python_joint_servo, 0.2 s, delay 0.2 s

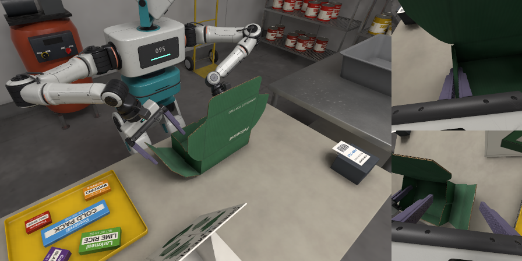R joints 101 65 -93 107 -74 67 42, 496 -218 165, 26 44 -86, 4 -90 -44, 128. L joints 99 40 -124 129 -155 73 110, 508 157 45, 75 -1 -67, -1 -100 0, 9. Torso joints 282. Base. Camera 999 -524 734, -58 49 -65, 64 76 1
right.servo_j([1.771, 1.138, -1.619, 1.863, -1.283, 1.171, 0.728])
right.gripper.move(0.128)
left.servo_j([1.720, 0.694, -2.160, 2.247, -2.697, 1.267, 1.916])
left.gripper.move(0.009)
torso.move(0.282)
base.move(0.000, 0.000, 0.000)

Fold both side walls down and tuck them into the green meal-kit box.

right.servo_j([1.305, 1.231, -1.534, 1.724, -0.686, 0.762, 0.122])
left.servo_j([1.702, 0.695, -2.175, 2.234, -2.719, 1.255, 1.920])
left.gripper.move(0.001)
